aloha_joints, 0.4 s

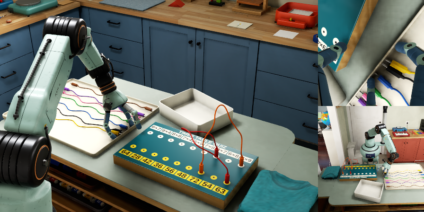R joints -25 48 78 -34 64 -44, 517 130 836, -1 -49 -87, 1 87 -49, 100, tips 0 -58 146, 50 29 146, -51 29 146. Torso joints 249. Base. Camera -496 -724 1669, 71 50 -49, 57 -82 -2
[-0.431, 0.834, 1.364, -0.588, 1.120, -0.774, 0.71, 0.000, -0.058, 0.146, 0.050, 0.029, 0.146, -0.051, 0.029, 0.146, 0.249, 0.000, 0.000, 0.000]

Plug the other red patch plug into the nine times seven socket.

[-0.420, 0.827, 1.378, -0.594, 1.112, -0.775, 0.70, 0.000, -0.058, 0.146, 0.050, 0.029, 0.147, -0.050, 0.027, 0.146, 0.249, 0.000, 0.000, 0.000]
